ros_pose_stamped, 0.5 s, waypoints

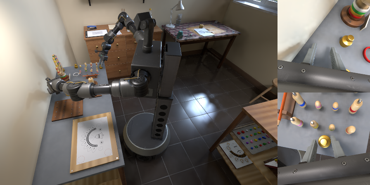R 559 -351 43, 32 32 -89, 70 -71 0, 36. L 806 81 42, 49 -50 -71, -71 -70 0, 36. Base. Camera 3 858 883, 8 -71 -70, -99 -13 1
right_pose: {position: {x: 0.5594, y: -0.3511, z: 0.0426}, orientation: {x: -0.900, y: -0.368, z: -0.217, w: 0.090}}
right_gripper: {position: 0.0362}
left_pose: {position: {x: 0.8063, y: 0.0815, z: 0.0417}, orientation: {x: 0.852, y: -0.358, z: 0.352, w: 0.148}}
left_gripper: {position: 0.0359}
base: {forward: 0.0000, left: 0.0000, turn_left: 0.000}

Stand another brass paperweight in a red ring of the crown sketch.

right_pose: {position: {x: 0.5588, y: -0.3513, z: 0.0422}, orientation: {x: -0.900, y: -0.369, z: -0.216, w: 0.087}}
right_gripper: {position: 0.0002}
left_pose: {position: {x: 0.7619, y: 0.0353, z: 0.0817}, orientation: {x: 0.852, y: -0.358, z: 0.352, w: 0.148}}
base: {forward: 0.0000, left: 0.0000, turn_left: 0.001}
